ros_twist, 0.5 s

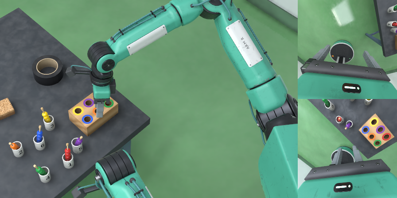R 604 -402 1020, 10 19 -98, 0 -98 -20, 35. L 593 -27 1111, 0 0 -100, 0 -100 0, 110. Camera 645 474 2287, -13 -57 -81, -99 16 5

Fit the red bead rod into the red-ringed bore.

right_twist: {linear: {x: 0.169, y: 0.034, z: -0.088}, angular: {x: 0.15, y: -0.09, z: 0.00}}
right_gripper: {position: 0.030}
left_twist: {linear: {x: 0.000, y: 0.000, z: 0.000}, angular: {x: 0.00, y: 0.00, z: 0.00}}
left_gripper: {position: 0.110}
